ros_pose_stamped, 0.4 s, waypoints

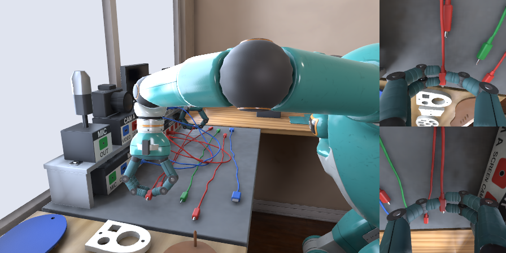R 590 -232 27, -1 -20 -98, 100 0 -1, 7, tips 0 -13 129, 12 12 130, -12 12 130. L 548 317 26, -3 19 -98, -99 -14 0, 7, tips 0 13 129, 12 -12 130, -12 -11 131. Base. Camera 308 833 346, 26 -93 -27, -96 -27 -1
right_pose: {position: {x: 0.5901, y: -0.2324, z: 0.0274}, orientation: {x: 0.703, y: 0.704, z: -0.071, w: 0.067}}
right_gripper: {position: 0.0072}
right_thumb: {thumb_x: 0.0000, thumb_y: -0.0127, thumb_z: 0.1288}
right_index: {index_x: 0.0115, index_y: 0.0117, index_z: 0.1301}
right_middle: {middle_x: -0.0115, middle_y: 0.0116, middle_z: 0.1301}
left_pose: {position: {x: 0.5484, y: 0.3167, z: 0.0261}, orientation: {x: -0.753, y: 0.651, z: 0.071, w: 0.063}}
left_gripper: {position: 0.0072}
left_thumb: {thumb_x: 0.0000, thumb_y: 0.0126, thumb_z: 0.1290}
left_index: {index_x: 0.0115, index_y: -0.0120, index_z: 0.1300}
left_middle: {middle_x: -0.0115, middle_y: -0.0115, middle_z: 0.1305}
base: {forward: 0.0000, left: 0.0000, turn_left: 0.000}

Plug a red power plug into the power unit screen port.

right_pose: {position: {x: 0.5875, y: -0.2309, z: 0.0536}, orientation: {x: 0.703, y: 0.704, z: -0.072, w: 0.067}}
right_gripper: {position: 0.0000}
right_thumb: {thumb_x: 0.0000, thumb_y: 0.0069, thumb_z: 0.1143}
right_index: {index_x: 0.0115, index_y: -0.0052, index_z: 0.1194}
right_middle: {middle_x: -0.0115, middle_y: -0.0064, middle_z: 0.1191}
left_pose: {position: {x: 0.5464, y: 0.3161, z: 0.0544}, orientation: {x: -0.753, y: 0.651, z: 0.072, w: 0.063}}
left_gripper: {position: 0.0000}
left_thumb: {thumb_x: 0.0000, thumb_y: -0.0074, thumb_z: 0.1144}
left_index: {index_x: 0.0115, index_y: 0.0053, index_z: 0.1196}
left_middle: {middle_x: -0.0115, middle_y: 0.0068, middle_z: 0.1192}
